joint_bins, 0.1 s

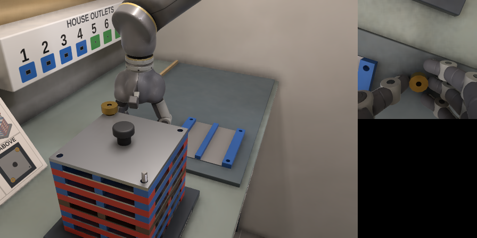R joints 14 51 29 83 -45 62 -24, 695 51 36, 0 0 -100, 87 50 0, 27, tips 0 -24 176, 30 18 177, 0 26 179, -30 17 177. Torso joints 765. Base. Camera 270 530 462, 47 -72 -51, -82 -57 4

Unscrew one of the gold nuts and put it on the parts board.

128 128 128 128 128 128 128 79 128 124 128 128 133 128 128 132 128 128 133 128 128 128 128 128
